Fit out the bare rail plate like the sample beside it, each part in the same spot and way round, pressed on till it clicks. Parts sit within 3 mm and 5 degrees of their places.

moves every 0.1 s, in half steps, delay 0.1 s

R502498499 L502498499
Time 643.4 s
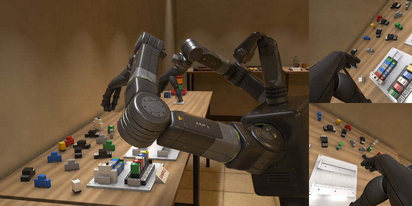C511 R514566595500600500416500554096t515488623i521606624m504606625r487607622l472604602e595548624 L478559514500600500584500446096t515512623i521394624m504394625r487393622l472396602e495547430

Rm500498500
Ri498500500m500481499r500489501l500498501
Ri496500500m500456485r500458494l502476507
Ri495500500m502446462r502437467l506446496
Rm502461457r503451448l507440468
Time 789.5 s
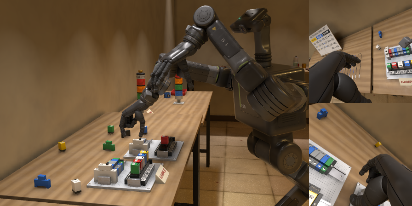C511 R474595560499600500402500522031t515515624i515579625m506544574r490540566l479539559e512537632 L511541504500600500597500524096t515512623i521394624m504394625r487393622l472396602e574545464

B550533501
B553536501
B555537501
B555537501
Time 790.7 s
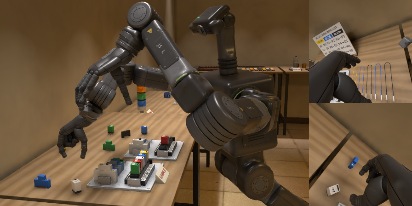C511 R433595512500600500402500521031t515515624i515579625m506544574r490540566l479539559e470537586 L470542456500600500597500525096t515512623i521394624m504394625r487393622l472396602e533544418

hold
hold
hold
hold
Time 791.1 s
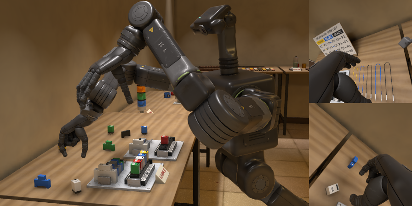C511 R433595513500600500402500521031t515515624i515579625m506544574r490540566l479539559e470537586 L470542456500600500597500525096t515512623i521394624m504394625r487393622l472396602e533545418

hold
hold
hold
hold
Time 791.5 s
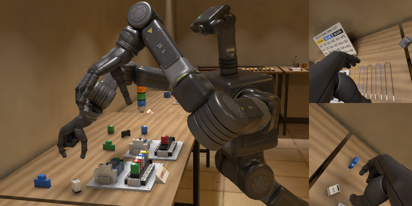C511 R433595513500600500402500521031t515515624i515579625m506544574r490540566l479539559e470537586 L470542456500600500597500525096t515512623i521394624m504394625r487393622l472396602e533545418

hold
R483498505
R464498506
R439498509500502500500
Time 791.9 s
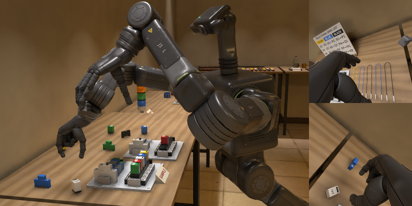C511 R429595513500600500402500521031t515515624i515579625m506544574r490540566l479539559e470538586 L470542456500600500597500525096t515512623i521394624m504394625r487393622l472396602e533545418

R425500510500504500500
R412506511500504500500
R410516512498506501500e500522466
R425534510498506501500e500532466
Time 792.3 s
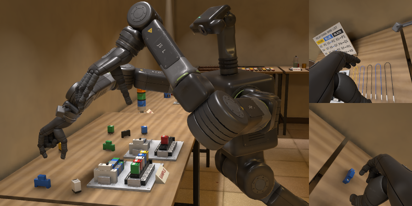C511 R412597514501600500403501524031t515515624i515579625m506544574r490540566l479539559e470542581 L470542456500600500597500525096t515512623i521394624m504394625r487393622l472396602e533545418

R447550508499504503500e499538470
R472554505
R489542504501502502500
R499524503
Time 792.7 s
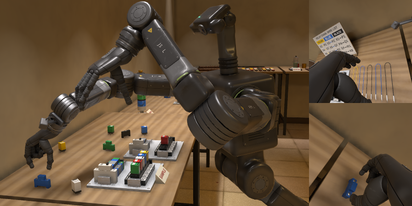C511 R404608515500600500403500526031t515515624i515579625m506544574r490540566l479539559e470549577 L470542456500600500597500525096t515512623i521394624m504394625r487393622l472396602e534545418

hold
hold
hold
hold
R503510512498500501500t500503500i500497500
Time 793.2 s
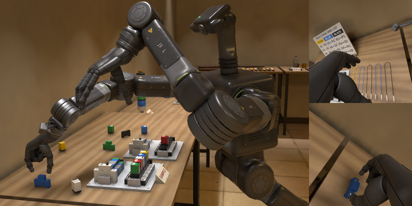C511 R404609515500600500404500526031t515515624i515579625m506544574r490540566l479539559e470549576 L470542456500600500597500525096t515512623i521394624m504394625r487393622l472396602e534545418

R503522518t500505500i500495500
R502528516t500505500i500495500
R501524508t500505500i500495500
R503516501t500504500i500495500
